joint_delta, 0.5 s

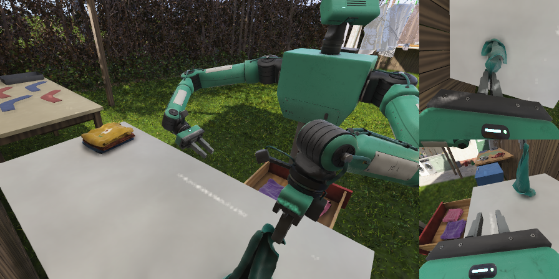R joints 65 62 -79 95 148 -55 -87, 578 -214 1013, 0 93 -36, 100 0 0, 30. L joints 77 21 -57 66 62 -94 -54, 790 157 1076, 25 -10 -96, -97 0 -25, 6. Torso joints 681. Base. Camera 1111 225 1461, -68 -55 -49, -64 77 3

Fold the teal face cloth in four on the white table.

L529499541572547425566502 B500500500
